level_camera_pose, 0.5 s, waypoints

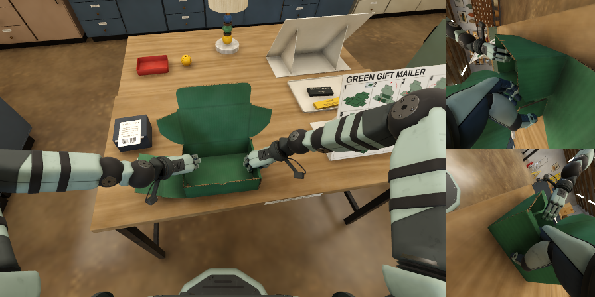R 107 641 373, -9 98 20, -99 -6 -13, 3, tips 13 32 103, 20 47 104, 2 48 104, -10 49 102. L -125 609 371, -10 79 61, -98 2 -18, 41, tips 13 -12 104, 18 -66 105, 4 -65 105, -10 -62 103. Base. Head 0 54. Camera 665, 0 81 58, 100 0 0
R527660343491598520401494487003t500500500i500500500m500500500r500500500 L469652343490579561402502482041t500500500i500500500m500500500r500500500 B500500500 E500500

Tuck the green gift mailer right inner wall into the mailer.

R527663343492598519401494488000t504531482i496483491m501491496r500496498 L460631340509590542405520477023t500489499i500504500m500502499r500499499
